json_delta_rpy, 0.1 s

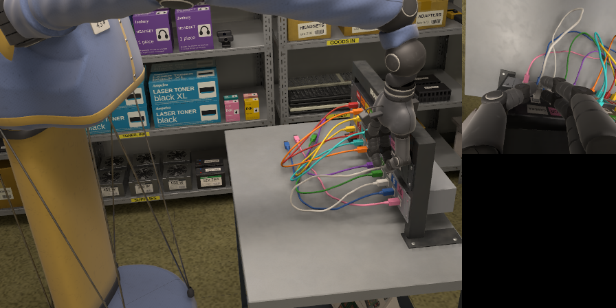R 908 -239 167, -7 15 -99, -52 84 17, 5, tips 0 -15 175, 15 11 177, -15 14 179. Base. Camera 882 -1336 802, -25 83 -49, 96 25 -7

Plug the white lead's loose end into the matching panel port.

{"arm": {"position": {"x": 2.5, "y": 1.0, "z": 0.8}, "rotation": {"roll": 0.3, "pitch": -0.4, "yaw": 0.0}, "grip": 0.00}}
